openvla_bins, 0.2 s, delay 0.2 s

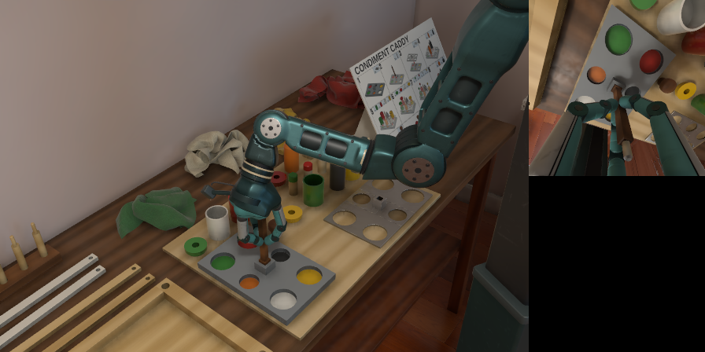R -6 126 1145, 11 76 64, 65 -54 53, 5, tips 0 -7 149, 11 7 152, -11 6 152. Base. Camera 887, -5 -81 -59

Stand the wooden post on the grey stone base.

128 128 128 128 128 128 0 128 126 129 130 129 129 126 129 129 128 128 128
